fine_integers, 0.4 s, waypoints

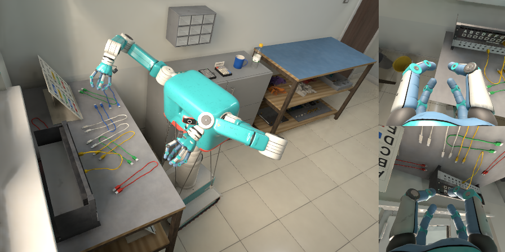R 486 -301 323, 54 19 -82, 30 86 40, 36, tips 0 -25 123, 25 0 123, 0 24 123, -24 0 124. L 481 301 324, 77 -1 -64, 46 -69 56, 36, tips 0 25 123, 24 0 124, 0 -25 123, -25 0 123. Base. Camera 1002 826 1164, -56 -50 -66, -75 65 14
48553,-30089,32275,5595,25262,4362,3583,0,-2475,12326,2469,0,12320,0,2448,12319,-2429,0,12354,48112,30097,32436,23711,10032,11013,3627,0,2488,12329,2424,0,12359,0,-2479,12340,-2479,0,12344,0,0,0

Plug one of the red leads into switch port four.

48665,-30137,32186,5603,25265,4354,3582,0,-2477,12321,2438,0,12316,0,2520,12318,-2438,0,12350,48303,30022,32346,23727,10030,10993,3656,0,2525,12294,2434,0,12355,0,-2487,12335,-2489,0,12340,-145,-302,659
